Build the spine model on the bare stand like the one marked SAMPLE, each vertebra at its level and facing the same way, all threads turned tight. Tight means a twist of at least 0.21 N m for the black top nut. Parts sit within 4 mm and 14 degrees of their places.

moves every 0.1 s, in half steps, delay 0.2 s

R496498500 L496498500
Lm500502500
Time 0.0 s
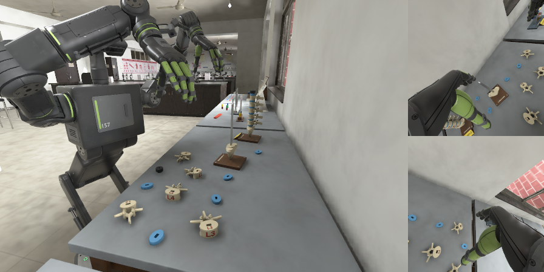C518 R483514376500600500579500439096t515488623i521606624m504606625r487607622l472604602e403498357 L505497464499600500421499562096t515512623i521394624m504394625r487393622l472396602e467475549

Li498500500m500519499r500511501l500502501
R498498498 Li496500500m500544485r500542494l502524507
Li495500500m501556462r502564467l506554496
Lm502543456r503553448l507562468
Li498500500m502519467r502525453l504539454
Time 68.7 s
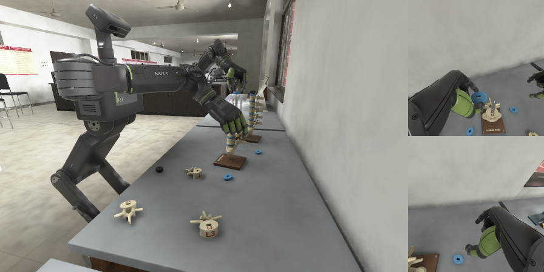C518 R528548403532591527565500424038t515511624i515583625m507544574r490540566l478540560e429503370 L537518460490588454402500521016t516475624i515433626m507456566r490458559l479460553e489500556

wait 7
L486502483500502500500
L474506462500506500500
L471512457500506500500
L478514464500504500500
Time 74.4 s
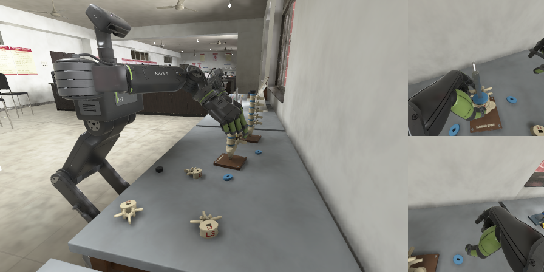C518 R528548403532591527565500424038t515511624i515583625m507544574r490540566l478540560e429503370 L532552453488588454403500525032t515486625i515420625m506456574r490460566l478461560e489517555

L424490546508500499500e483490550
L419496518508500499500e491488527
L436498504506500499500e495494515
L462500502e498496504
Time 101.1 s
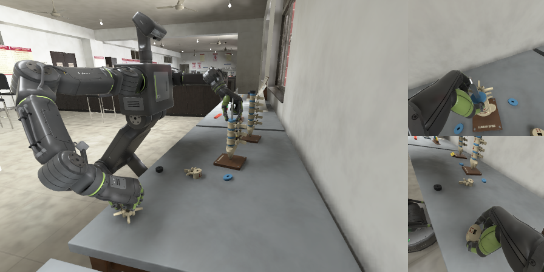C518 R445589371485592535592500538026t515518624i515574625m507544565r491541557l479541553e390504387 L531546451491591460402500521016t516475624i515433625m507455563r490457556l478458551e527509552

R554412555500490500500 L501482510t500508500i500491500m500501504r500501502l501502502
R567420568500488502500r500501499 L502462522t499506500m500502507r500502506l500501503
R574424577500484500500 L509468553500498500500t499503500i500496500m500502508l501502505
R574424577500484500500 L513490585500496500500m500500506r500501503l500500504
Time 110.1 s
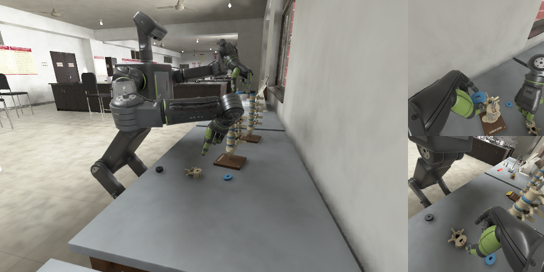C518 R500571421462593501505500600034t515513624i515581626m507543574r490541566l479539559e449526388 L540518458479588458411500546016t515476624i515433625m507456566r490459559l479459553e528495566

R488544501
R496520500
R498504502
R498498502
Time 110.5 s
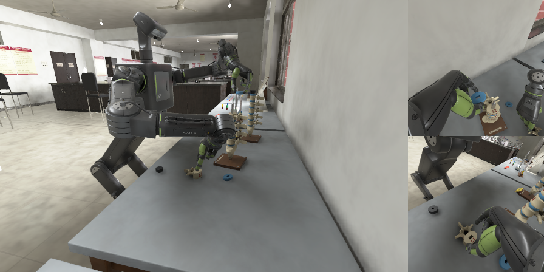C518 R495585421462593500501500600034t515513624i515581626m507543574r490541566l479539559e444531388 L540518458479588458411500546016t515476624i515433625m507456566r490459559l479459553e528495566

hold
hold
Lt501495500m500500501r499500500
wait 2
R498514498 L478502486500498500500
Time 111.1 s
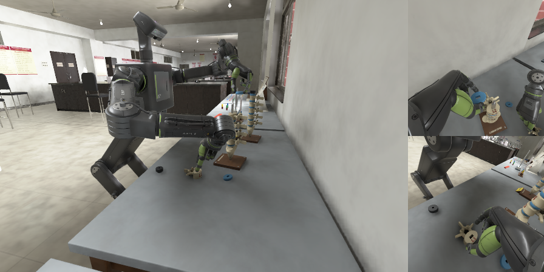C518 R495585421462593500501500600034t515513624i515581626m507543574r490541566l479539559e444531388 L540518458479588458411500546016t516476624i515433625m507456566r490459559l479459553e528495566

R498530496500502498500 L463506472
R496534496 L458512466500498500500
R498528498 L465514473
R498516502 L478516486500498500500
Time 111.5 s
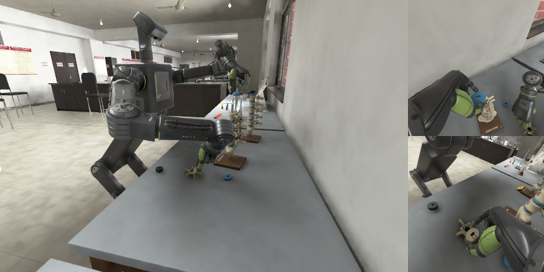C518 R495589420463593501502500600034t515513624i515581626m507543574r490541566l479539559e444532389 L535519454479588458411500545016t516476625i515433625m507456567r490459559l479459553e528494563

L494514499
L498508504
L498502504
hold
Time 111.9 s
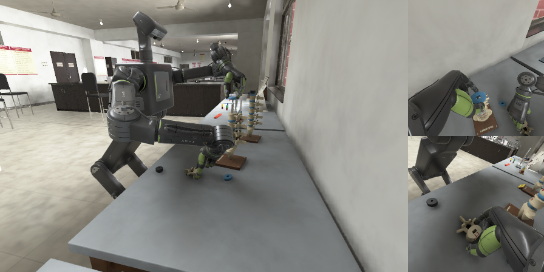C518 R495592420463593501502500600034t515513624i515581626m507543574r490541566l479539559e444534389 L531523451479588458410500544016t516476625i515433625m507456567r490459559l479459553e527495559

hold
Rt500505500i500495500e502510500 L498510502t501494499
L500522502i501506499m500500499r500499500
Ri500495500 L500532502
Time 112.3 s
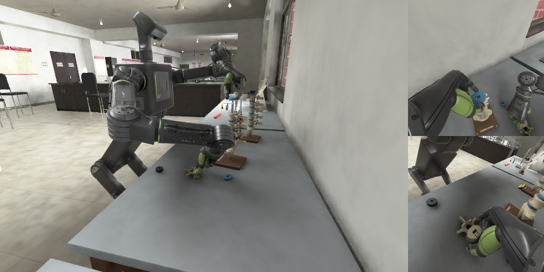C518 R495592420463593501502500600034t515513624i515581626m507543574r490541566l479539559e444534389 L531523451479588458410500544016t516476625i515433625m507456567r490459559l479459553e527496559

R500496502t500504500i500495500 L498532502t500494498r500499499
Rt500504500i500495500 L498542504
Ri500495500 L498544502l500500499
Rt500504500i500494500 L498536502
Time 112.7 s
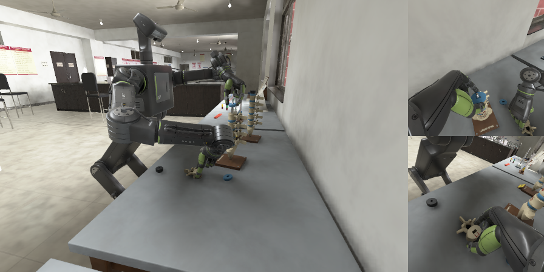C518 R495592420463593501502500600025t516518625i515574626m507543574r490541566l479539559e444535389 L531530451479588458410500544016t516475624i515433625m507456566r490458559l479459553e528500559

Rt500503499i500497499 L498522502
Rt500508498i501493498m500500499r500500498l500500499 L498510502
Rt500512497i501489497m500500497r500500497l501500497
Rt500513498i501488498 Lt501492499i501508498m500499499r500500499
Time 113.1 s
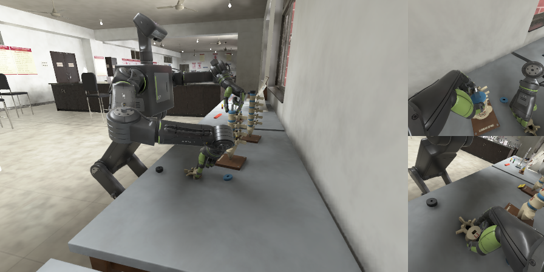C518 R495592420463593501502500600022t516520624i515571626m507543574r490541566l479539559e444535389 L531537451479588458410500544016t516476624i515433625m507456566r490458558l478459553e528505559

Ri501487498m500500497r500500497 Lt501491499i501509498m500499498r500499499l500499499
R498492502t501513498i502487497m500500497r500500497l501500498 Lt500493499i500507498
R498470502500502500500i502486497m500500497l500500498 Lt500498500i500502500m500501500r500500501l501500500
R500446502500506500500m500500497r500500497l500500498 Lt500501499i500498500m500501502l500501501
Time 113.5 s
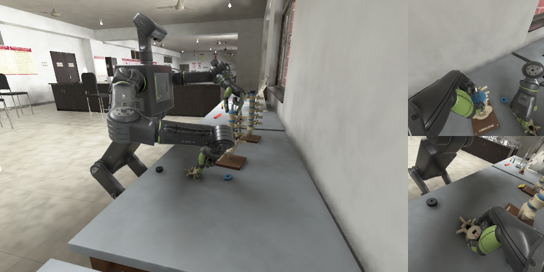C518 R495592420463593501502500600021t515521624i515571625m507543570r490540563l479539556e444535389 L531537451479588458410500544016t516475624i516434625m507455565r490458558l478459552e528505559

R506426503500526500500t501514497m500500497r500500497l500500498 L498500502t500503499i501496500
R513416505500548500500m500500497l500501498 L498496504t500505500i500495500m500500501
R515422505500566502500m500500497r500501497l500501498 L503476514t499511500i500488500m500500504r500500502l501501502
R517432504500576502500 L509458527t499508501i499491500m500500506l501501504
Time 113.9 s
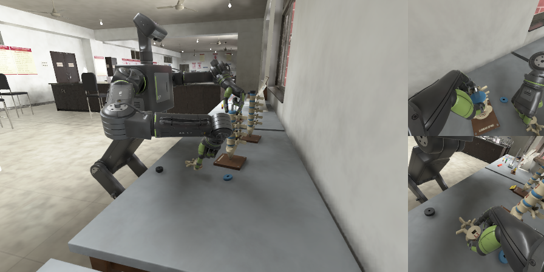C518 R496581420464593505515500599021t515521624i515570625m507543566r490540559l479540554e441532387 L531538451479588458410500544019t516477624i516431625m507456566r490458559l478459553e528505559

R517438504500578500500 L520458560t499505500e499478552
R517440506502578500500m500501499r499501499l500501499e432454483 L527468592500498500500m500500504r500500502l500500503e499486585
R515442509502578500500 L525478612502496500500m500500503l500500502e492494597
R515442509502578500500 L514480619504494498500r500500502e484496600
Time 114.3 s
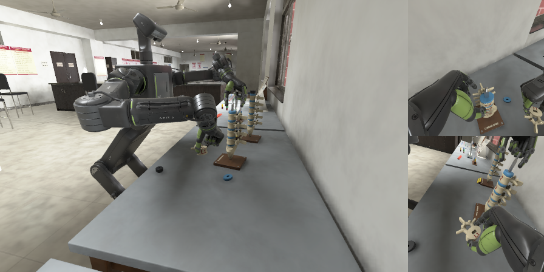C518 R500567421472593523565501576021t515521624i515570625m507543564r490541557l479541552e429524383 L535531460480588458410500543032t515486624i515421625m507456572r490458561l479460556e528502565

R515442507502580502500m500501499r500501499 L504482620506492497500r500500502l500500502e476492601
R515442507502580502500 L498484615506492499500r500500502e470492596
R515440509500578500500 L499486605506492499500e467494588
R515440511500578500500 L499488591504492498500r500501501
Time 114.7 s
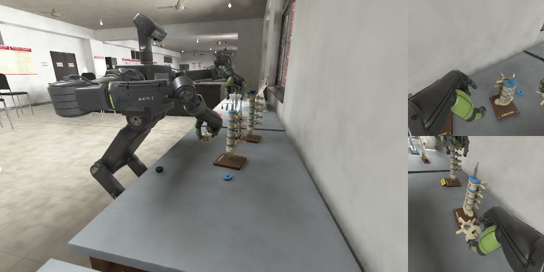C518 R505555423489593535596501528021t515521624i515570625m507545563r490542556l478541551e415515381 L539527485483590459408500539032t515486624i515421625m507456574r490458563l478461558e525501587

R515442513502578502500 L499490566504494500500r500501501
R515444511502580502500 L498494544
R517442510500580500500 L500496522r500501501
R519440510500580500500
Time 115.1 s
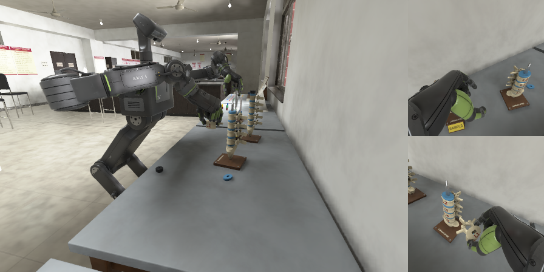C518 R509543425510593535596501471021t515521624i515570625m507545563r490543556l478541551e412511382 L539525502486591461406500534032t515486624i515421625m507456574r490459565l478460559e519500604

R517442510500580500500 Lr500501501
R517444512500578500500e637490522
R516454515500564502500e617472526
R512462515500550502500e589462529 Le500500500
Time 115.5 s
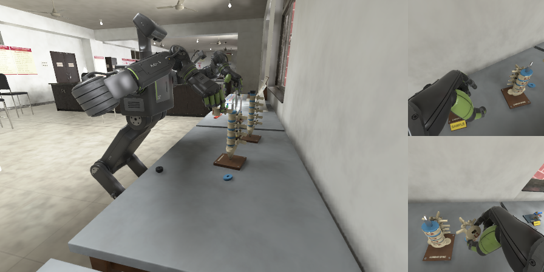C518 R514530426529593524563500423021t515521624i515570625m507545563r490543556l478541551e431514382 L539525503486591461406500534032t515486624i515421625m507456574r490460566l478460559e518500606

R510470515500542502500e563438526 L496498502
R514470521500540502500e547400529
R522468536500542502500e551372547
R529466549500544502500e557370567
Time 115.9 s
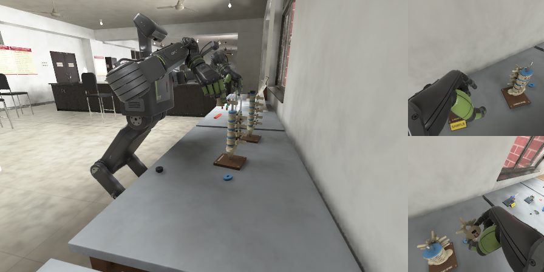C518 R518523429536593512531500405021t515521624i515570625m507545563r490543556l478541551e451505387 L539525503486591461406500534032t515486624i515421625m507456574r490460566l478460559e518500606

R527474550500532500500e549404565
R520486540500516500500e531442547
R508494521e515474525
R501498506
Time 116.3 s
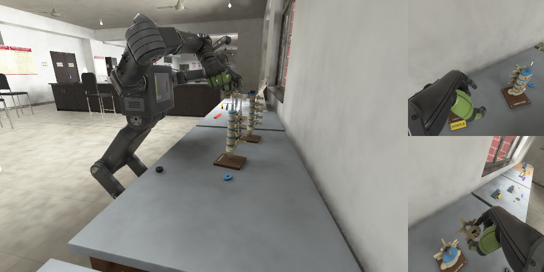C518 R524517438537593502505500400021t515521624i515570625m507545563r490543556l478541551e462481399 L539525504486591461406500534032t515486624i515421625m507456574r490460566l478460559e518500606

hold
hold
hold
hold
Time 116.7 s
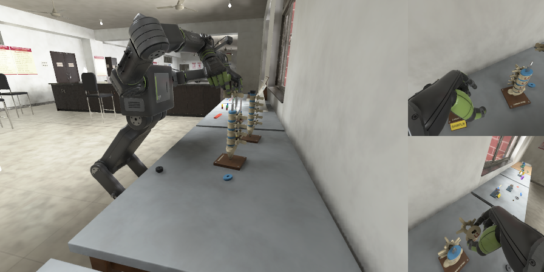C518 R525517439537593502505500400021t515521624i515570625m507545563r490543556l478541551e464477402 L539525503486591461406500534032t515486624i515421625m507456574r490460566l478460559e518500606

Rt502514497
hold
hold
hold
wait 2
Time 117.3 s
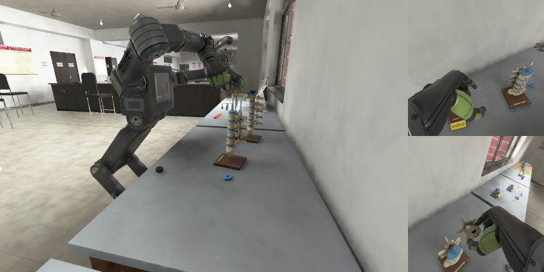C518 R525517439537593502505500400021t516521624i515570625m507545563r490543556l478541551e464477402 L539525503486591461406500534032t515486624i515421625m507456574r490460566l478460559e518500606

R498498498
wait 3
R508498517e512486517
R518498534e520470534
R525498546e525464544
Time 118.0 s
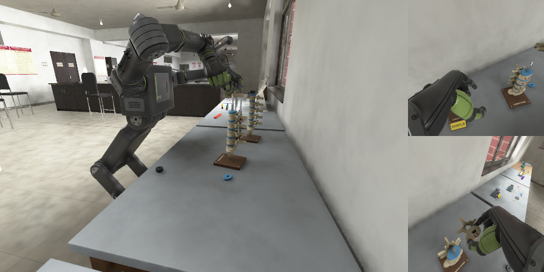C518 R525517439537593502505500400021t516521624i515570625m507545563r490543556l478541551e463477401 L539525503486591461406500534032t515486624i515421625m507456574r490460566l478460559e518500606

R525500548500498498500e525466546
R520504538e520474536
R510508521e513486525
R503512508e505492514
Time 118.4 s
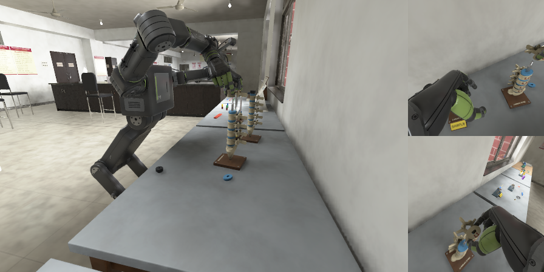C518 R530518447537593502505500400021t516521624i515570625m507545563r490543556l478541551e468471410 L539525504486591461406500534032t515486624i515421625m507456574r490460566l478460559e518500606

R500512500e501494508
R498506498e498496504
hold
hold
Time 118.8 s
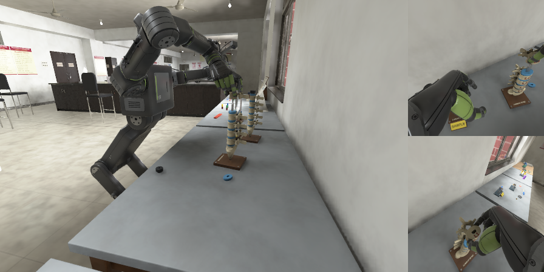C518 R532520450538593502506500400021t516521624i515570625m507545563r490543556l478541551e470468413 L539525504486591461406500534032t515486624i515421625m507456574r490460566l478460559e518500606

hold
R498512500e500494504
R496526500e501490508
R496538500e505500506
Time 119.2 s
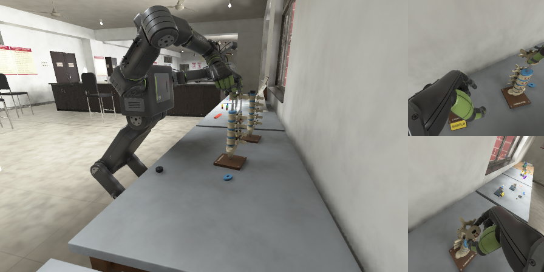C518 R532520450538593502506500400021t516521624i515570625m507545563r490543556l478541551e469468413 L539525504486591461406500534032t515486624i515421625m507456574r490460566l478460559e518500606

R498544500e512512503
R498540498
R498528498
R498514498
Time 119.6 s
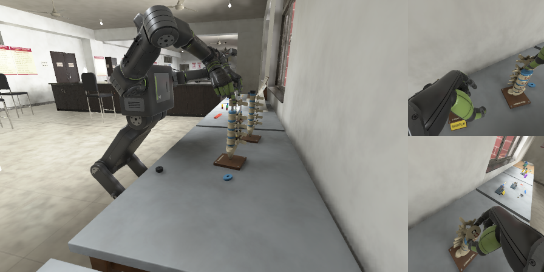C518 R532528450538593502506500400021t516521624i515570625m507545563r490543556l478541551e470468414 L539525504486591461406500534032t515486624i515421625m507456574r490460566l478460559e518500606

R498504500
hold
hold
Rt500510498i501490498
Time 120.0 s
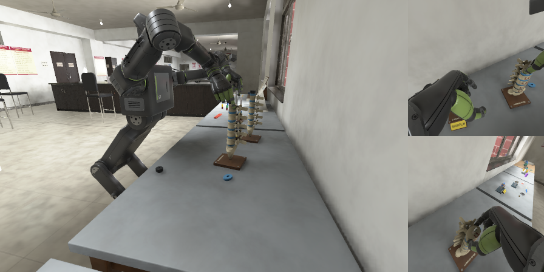C518 R532532450538593502506500400021t516521624i515570625m507545563r490543556l478541551e472470414 L539525504486591461406500534032t515486624i515421625m507456574r490460566l478460559e518500606

Rt500504499i500496499
Rt500499500i500501500
Rt500497500i500503500
Rt500495500i500505500
Rt500494500i500507500m500499505r500500503l500499501
Rt499497500m500499506r500499504l501498505
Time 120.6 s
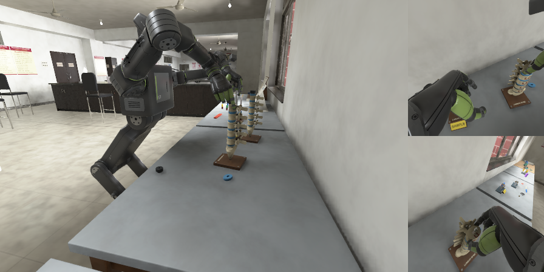C518 R532532450538593502506500400024t516519624i515572625m507545563r490543556l478541551e472470414 L539525504486591461406500534032t515486624i515421625m507456574r490460566l478460559e518500606

Ri500503500m500500506r500498507l500499504
Rm499500506r500499504l500499503
Rm499500505r500500503l500500502
R496492498m500499504r500500502
